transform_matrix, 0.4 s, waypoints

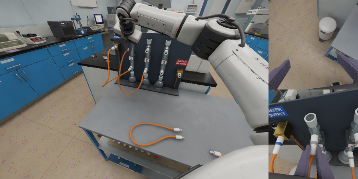R 735 -228 329, 66 -23 -71, -61 -72 -34, 15. L 415 301 363, 42 0 -91, 0 -100 0, 128. Base. Head -22 39. Camera 147 -31 500, 72 -29 -63, -37 -93 0
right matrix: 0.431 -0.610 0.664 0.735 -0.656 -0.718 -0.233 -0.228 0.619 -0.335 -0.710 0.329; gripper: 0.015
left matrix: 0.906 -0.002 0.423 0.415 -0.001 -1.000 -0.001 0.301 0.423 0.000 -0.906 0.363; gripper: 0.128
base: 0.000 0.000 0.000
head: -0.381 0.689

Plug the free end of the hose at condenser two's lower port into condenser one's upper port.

right matrix: 0.419 -0.606 0.676 0.741 -0.651 -0.720 -0.241 -0.232 0.633 -0.339 -0.696 0.328; gripper: 0.000
left matrix: 0.907 -0.002 0.421 0.416 -0.002 -1.000 0.000 0.300 0.421 -0.001 -0.907 0.362
